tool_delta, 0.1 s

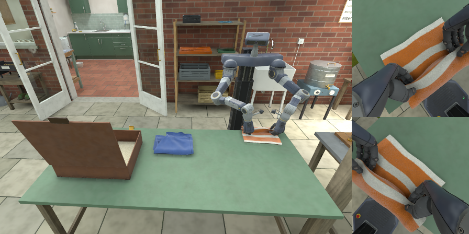R 585 918 1282, 19 75 63, 11 63 -77, 4, tips 15 36 124, 17 55 125, 4 55 124, -13 50 122, -27 52 109. L 758 916 1271, -12 75 65, 20 -62 76, 8, tips 16 -35 124, 21 -58 125, 4 -58 124, -13 -55 122, -28 -55 110. Base. Camera 1744, -1 52 85, 100 2 0

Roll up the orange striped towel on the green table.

R499499499500500500496t505532485i503482492m500494497r500499500l500500500 L499501502500500500492t503471487i499515494m500506498r500500499l500500500 B500500500
